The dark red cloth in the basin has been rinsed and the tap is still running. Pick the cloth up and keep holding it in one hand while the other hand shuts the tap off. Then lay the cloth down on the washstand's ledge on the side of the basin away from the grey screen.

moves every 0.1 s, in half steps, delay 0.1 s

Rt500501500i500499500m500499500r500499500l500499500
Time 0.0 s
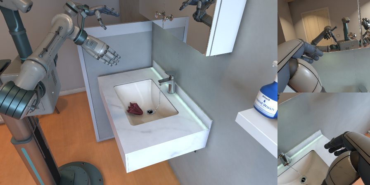C535 R461587456528567569580523445093t515490622i521603619m504605623r487605619l472601598e408581358 L457574537569571485436549440093t515510622i521397619m504395623r487394619l472398598e359602584

R502508504498498500500t500505501i500498501r500495500l500497502
R505522512498494500500t501520503i500491503m500494501
R513544525494490500500t500506501i500498501m500498500
R518566537492484500500t501520500i500491502m500493500
R522582547490480499500t500492498i500501500m500501500
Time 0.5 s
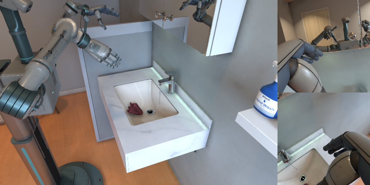C535 R464596461523570568584520450079t515505624i521597621m504600623r488600620l472598600e411582360 L457574537569571485436549440093t515510622i521397619m504395623r487394619l472398598e359602584

R521586549490478497500t500505499i500495501m500497500
R521590551488478497500t499488498i500504499m500501500
R523590549488478497500i500504499
R523592551488478497500t500491499
R523590551490478499500
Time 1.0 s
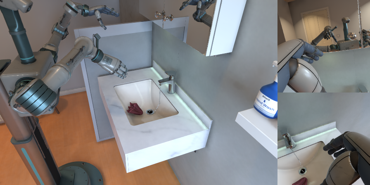C535 R470620474511577563593514467088t515496622i521599621m504600623r487600620l472598600e422584367 L457574537569571485436549440093t515510622i521397619m504395623r487394619l472398598e359602584

R523590551490478499500
R523590549488480497500
R523590549488480497500e547526549
R525590551490478497500
R525590551490478497500
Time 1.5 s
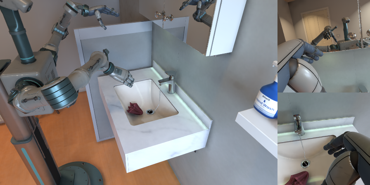C535 R475645488499583556598511485090t515495622i521599620m504600623r487600620l472598600e435590380 L457574537569571485436549440093t515510622i521397619m504395623r487394619l472398598e359601584

R525590551488478497500
R523590551488478497500
R523588551490480497500
R525588551490480497500
R525590551488478497500
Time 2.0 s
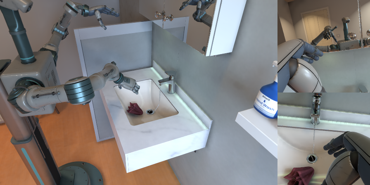C535 R482672503489589544599509507090t515495622i521599620m504600623r487600620l472598600e444599397 L457574537569571485436549440093t515510622i521397619m504395623r487394619l472398598e359601584

R525590551488478497500
R525590551488480497500e516558569
R524582547490480497500
R520572543492482498500
R516552531494488498500
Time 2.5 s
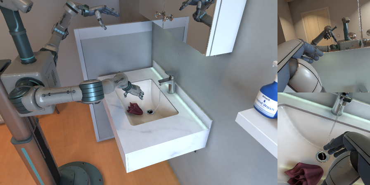C535 R487692514483593533597509523090t515495622i521599620m504600623r487600619l472598600e448613414 L457574537569571485436549440093t515510622i521397619m504395623r487394619l472398598e359602584

R511532519496494498500
R508514508498498498500
hold
R502500500500500500500
hold
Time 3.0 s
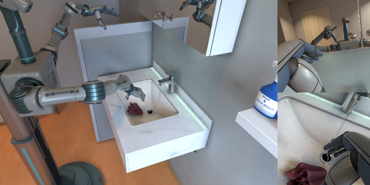C535 R488697517483593531596509526090t515495622i521599620m504600623r487600619l472598600e448616419 L457574537569571485436549440093t515510622i521397619m504395623r487394619l472398598e359602584

hold
R500504500
R500524504496500500500
R502548508492500502500
R501574514488500503500
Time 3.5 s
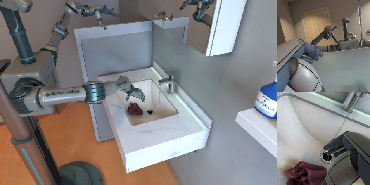C535 R488702518482594528596511526090t515495622i521599620m504600623r487600619l472598600e448619422 L457574537569571485436549440093t515510622i521397619m504395623r487394619l472398598e359602584

R501590516486500503500 Lt500494500i500505502m500506500r500506500l500504502
R499582514490500503500 Lt500488500i500511503m500512500r500512500l500508504
R500564508494500502500 Lt500488500i500511503m500512500r500511500
R502548502 Lt500489500i500510502m500512500r500511500l500505503
R500542500t500506500i500495502m500495500r500494500l500496502 Lt500488500i500510501m500512500r500511500l500506502
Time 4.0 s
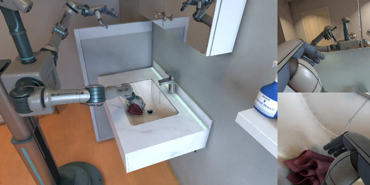C535 R489721520479596520596516525090t515495622i521599620m504600623r487600619l472598600e444631433 L457574537569571485436549440073t515497622i521409622m504409623r488408620l472406602e359602584

R500528500t500512500i500489503m500489500r500488500l501491504 Lt500490500i500513501m500512500r500511500l501507503
R500512500t500512500i500489502m500489500r500489500l501491504 Lt500493500i500514500m500512500r500510500l501507502
R500504500t500511500i500488501m500489500r500489500l501490504 Lt500495500i500511500m500512500r500511500l500506502
R500504500t500509500i500487501m500489500r500489500l500489503 Lt500495500i500510500m500513500r500512500l500508502
Ri500487500m500488500r500489500l500489503 Lt500494500i500505500m500506500r500512500l500507502
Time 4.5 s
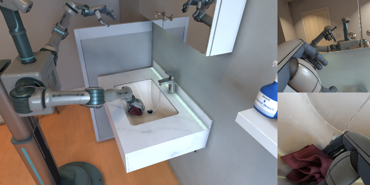C535 R489726520480596521596515525054t515512622i521580623m504582623r488582620l472582606e443634434 L457574537569571485436549440039t515483622i521429623m504431623r488428620l472419606e359602584

R500502500t500505500i500490500m500487500r500488500l500490502 Lt500493500i500506500m500505500r500506500l500509502
Rt500498500i500501500m500494500r500495500l500497501 Lt500492500r500503500l500510501
Rt499500500i500493500m500493500r500494500l500495500 Lt500491500i500503500l500505501
Rt500502500i500492500m500493500r500494500l500495500 Lt501491498i500507499m500504499l500506500
Rt500505499i500490499m500493499l500493500 Lt500496500i500501500m500501500
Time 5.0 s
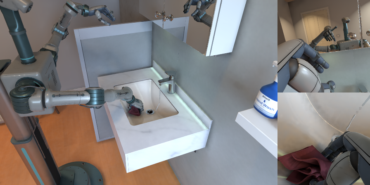C535 R489726520479596521596515525038t515515622i521568623m504568623r488570620l472572608e443634434 L457574537569571485436549440020t516471621i521437623m504435623r488433620l472430608e359602584

Rt500506499i500491499m500493499r500494500l500492500 Li500499500m500499500
Rt500506500m500494500r500494500
Rt500505500m500495500r500494500l500494500 Lm500499500
Rt500505500i500497499m500495500r500494500
Rt500506500i500495499m500494500r500494500l500496500
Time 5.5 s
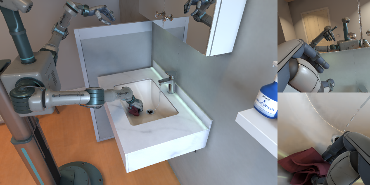C535 R489726520479596521596515525024t516522622i521560622m504560623r488562620l472563608e443634434 L457574537569571485436549440022t515471622i521434623m504434623r488433620l472432608e359602584

Rt499506500i500498500m500495500r500494500l500497500
Rt499506500m500494500r500494500l500497500
Rt499507500i500496499m500494500r500494500l501497500
Rt500508500m500493500r500494499l501497500
Rt500506499i500495499m500493499r500493499l500496500
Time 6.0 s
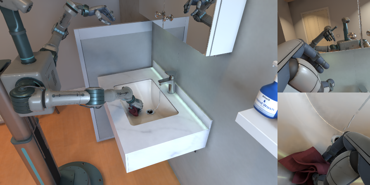C535 R489726520479596521596515525014t515526623i521557622m504553625r487552620l473557608e443634434 L457574537569571485436549440022t515471622i521434623m504434623r488433620l472432608e359602584

Rt500504499i500496499l500495499
Ri500495499m500496498l500495499
Ri500495499l500496499
Ri500495498l500497499
Rt500509498i499498499m501496498
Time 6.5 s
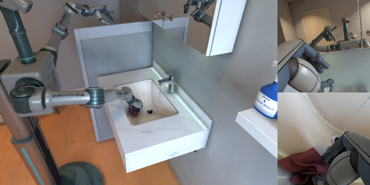C535 R489726520479596521596515525014t515524623i522553621m503552624r487548619l472551606e443634434 L457574537569571485436549440022t515471622i521434623m504434623r488433620l472432608e359602584

Rt501525493i499491497m501492497
Rt504539483i498483493m502487494
Rt506547474i498477489m502483491
Rt506546474i497477489
hold
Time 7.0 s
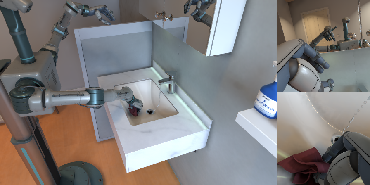C535 R489726520479596521596515525008t515529623i521552620m503552625r487548619l472550606e443634434 L457574537569571485436549440022t515471622i521434623m504434623r488433620l472432608e359602584

Rt507546474i498476488m503482491
Rt507547474
Rt507547473
Ri497476487m503482490
R500496500 L504502498t500494500i500505500m500505500r500506500l500505500
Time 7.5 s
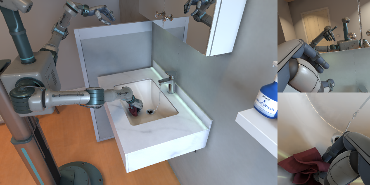C535 R489726520479596521596515525008t515530623i521553621m503552625r487548619l472550606e443634434 L457574537569571485436549440022t515471622i521434623m504434623r488433620l472432608e359602584

R500474500 L518506493502498504500
R502446500 L537514484504494508500t500494500i500505500m500505500r500507500l500505500e530470494
R502418498 L560526473503492512500t500495499i500504499m500505500r500506500l500505500
R502404496498500498500 L578536468505490516500t500495500i500505499m500505500r500506500l500505500
R504396496499502490500e509430476 L586540468507488516500t500496500m500505500r500507499l500505500
